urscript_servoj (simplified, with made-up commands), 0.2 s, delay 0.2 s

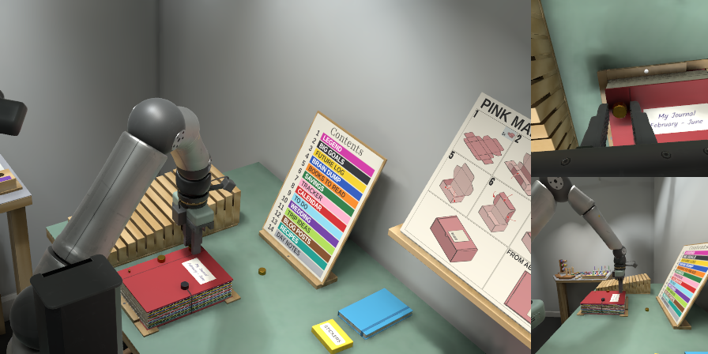R joints 83 36 28 106 -24 44 -130, 285 -437 70, 0 0 -100, -100 1 0, 26. Torso joints 494. Camera -1069 356 1282, 68 -49 -54, -56 -83 6
servoj([1.4417, 0.6313, 0.4947, 1.8586, -0.4200, 0.7594, -2.2741])
rq_move(195)
set_torso([0.494])

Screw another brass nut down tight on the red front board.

servoj([1.5543, 0.6748, 0.6517, 1.8597, -0.5622, 0.7994, -2.8479])
